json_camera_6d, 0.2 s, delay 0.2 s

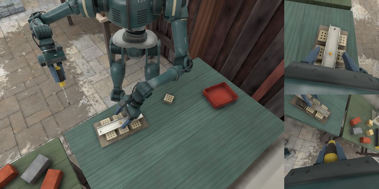R -382 -74 831, 22 93 31, -39 37 -84, 28. L -107 122 872, -55 68 48, -44 -73 53, 74. Base. Camera 837, 0 -59 -81
{"right": {"position": [-0.382, -0.074, 0.831], "rotation": [0.893, -0.066, -0.445, -0.392, 0.371, -0.842], "gripper": 0.028}, "left": {"position": [-0.107, 0.122, 0.872], "rotation": [-0.710, -0.083, -0.699, -0.436, -0.728, 0.529], "gripper": 0.074}, "base": [0.000, 0.000, 0.000]}

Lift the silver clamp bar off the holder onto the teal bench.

{"right": {"position": [-0.381, -0.074, 0.831], "rotation": [0.893, -0.066, -0.445, -0.392, 0.370, -0.842], "gripper": 0.000}, "left": {"position": [-0.109, 0.135, 0.885], "rotation": [-0.709, -0.084, -0.700, -0.436, -0.727, 0.530], "gripper": 0.074}, "base": [0.000, 0.000, 0.000]}
